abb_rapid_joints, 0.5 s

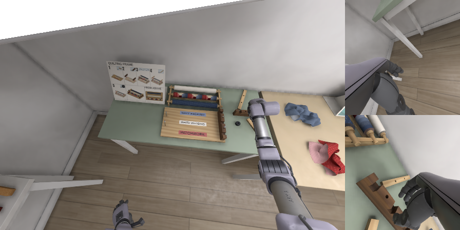R joints 23 35 65 14 -53 -7, 551 -641 889, -6 -37 -93, 99 -15 -1, 37, tips 15 21 124, 23 73 126, 5 73 125, -11 40 66, -27 38 59. L joints -57 17 129 163 58 -134, 85 265 753, -25 5 -97, -87 -45 20, 96, tips 15 12 123, 26 -105 124, 5 -106 125, -16 -106 122, -40 -102 103. Torso joints 503. Base. Camera 224 -10 1597, 47 -7 -88, -16 -99 0
T_ROB_R: MoveAbsJ [22.6,34.7,64.9,14.1,-53.1,-6.8], vmax, fine, tool0;
T_ROB_R: g_MoveTo 37.1;
T_ROB_R: Set_thumb [15.1,20.9,124.1];
T_ROB_R: Set_index [22.8,73.2,125.7];
T_ROB_R: Set_middle [5.0,72.8,125.2];
T_ROB_R: Set_ring [-11.3,40.1,66.0];
T_ROB_R: Set_little [-27.1,37.9,59.3];
T_ROB_L: MoveAbsJ [-57.3,16.9,128.8,163.4,57.7,-133.6], vmax, fine, tool0;
T_ROB_L: g_MoveTo 96.0;
T_ROB_L: Set_thumb [15.0,12.0,123.1];
T_ROB_L: Set_index [25.9,-105.4,124.4];
T_ROB_L: Set_middle [5.0,-106.2,125.3];
T_ROB_L: Set_ring [-16.1,-106.4,121.7];
T_ROB_L: Set_little [-39.7,-102.0,103.2];
Set_torso [502.6];
Set_base [0.0,0.0,0.0];

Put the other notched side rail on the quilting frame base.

T_ROB_R: MoveAbsJ [26.0,32.9,57.8,8.3,-50.5,-2.6], vmax, fine, tool0;
T_ROB_R: g_MoveTo 37.2;
T_ROB_R: Set_thumb [15.4,20.8,124.2];
T_ROB_R: Set_index [22.9,73.7,124.9];
T_ROB_R: Set_ring [-11.4,40.4,65.7];
T_ROB_R: Set_little [-27.4,37.8,59.4];
T_ROB_L: MoveAbsJ [-57.2,17.0,128.8,163.5,57.8,-133.6], vmax, fine, tool0;
Set_base [-0.2,0.0,0.0];
